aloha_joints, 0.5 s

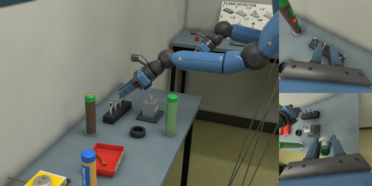R joints -11 -26 130 0 -59 -152, 422 -150 172, 69 14 -71, -16 -93 -33, 37. L joints -25 23 63 -25 -42 -146, 695 0 113, 76 -4 -65, -6 -100 0, 23. Torso joints 819. Camera 691 1225 651, -5 -91 -40, -100 4 3
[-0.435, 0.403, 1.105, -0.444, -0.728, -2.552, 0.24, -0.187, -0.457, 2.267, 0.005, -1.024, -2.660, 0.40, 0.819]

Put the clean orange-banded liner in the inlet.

[-0.413, 0.513, 0.849, -0.515, -0.586, -2.459, 0.19, -0.188, -0.459, 2.269, 0.004, -1.024, -2.659, 0.02, 0.819]
